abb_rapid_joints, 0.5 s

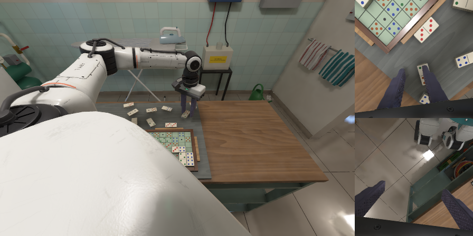R joints 118 52 -90 126 -63 97 -104, 322 -188 271, 0 0 -100, 0 100 0, 128. L joints 87 62 -96 89 89 -81 39, 483 390 71, -1 0 -100, -22 98 0, 38. Torso joints 362. Base. Head 49 46. Camera 123 61 532, 46 52 -72, 75 -66 0
T_ROB_R: MoveAbsJ [117.5,51.8,-89.7,126.4,-63.3,97.2,-103.6], vmax, fine, tool0;
T_ROB_R: g_MoveTo 128.0;
T_ROB_L: MoveAbsJ [87.0,62.3,-96.1,88.7,89.2,-81.5,39.2], vmax, fine, tool0;
T_ROB_L: g_MoveTo 38.4;
Set_torso [362.2];
Set_base [0.0,0.0,0.0];
Set_head [48.7,46.0];

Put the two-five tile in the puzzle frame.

T_ROB_L: MoveAbsJ [86.5,60.8,-97.6,80.6,89.9,-79.4,40.1], vmax, fine, tool0;
Set_head [48.6,46.0];
